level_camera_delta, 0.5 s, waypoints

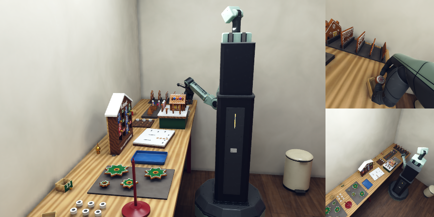R 205 694 2634, -22 97 9, 40 0 92, 16, tips 23 31 128, 23 79 130, 8 53 81, -13 50 72. Base. Camera 1611, -1 28 96, 100 2 0

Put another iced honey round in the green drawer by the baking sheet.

R500517502501500500498t500501499i501497499m500500500r500500500 B500500500
